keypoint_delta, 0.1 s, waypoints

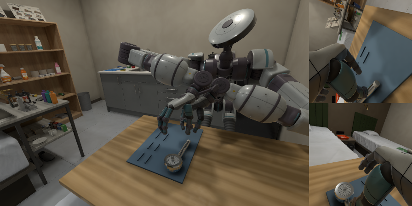R 69 328 515, -16 91 -39, -95 -25 -20, 86, tips 21 5 153, 33 112 155, 9 112 154. L 149 394 633, -30 81 -51, 86 -1 -52, 23, tips 21 -28 153, 22 -88 154, 9 -54 93. Camera 485, -3 36 93, 100 7 0

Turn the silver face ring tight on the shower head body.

R504497513502500492498490481t499500500i501500500m500501500 L501500498504500498496500502t500500500i500500500m500500499
